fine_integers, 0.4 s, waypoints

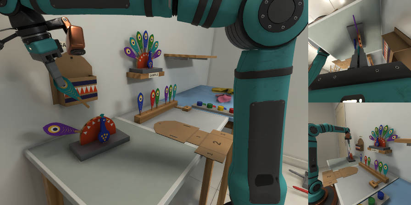R 607 232 1055, -4 -33 -94, 99 -13 1, 3. Camera 98 458 1150, 55 -78 -29, -81 -59 4
60709,23226,105497,21711,19119,-3615,253

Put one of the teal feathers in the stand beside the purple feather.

61290,27768,101119,21581,18788,-4186,0
